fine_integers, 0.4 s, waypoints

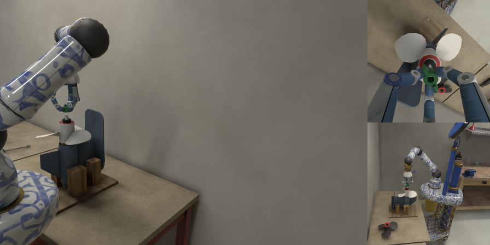R 345 294 358, -2 0 -100, -42 91 0, 21, tips 0 -15 146, 18 10 147, -17 11 146. Base. Camera 35 -729 635, 63 72 -29, 77 -63 9
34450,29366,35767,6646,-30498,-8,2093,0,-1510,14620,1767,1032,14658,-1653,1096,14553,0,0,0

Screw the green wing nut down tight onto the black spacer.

34538,29248,33913,6618,-30367,-41,547,0,-534,14155,144,98,13863,-252,490,13900,4,-20,0
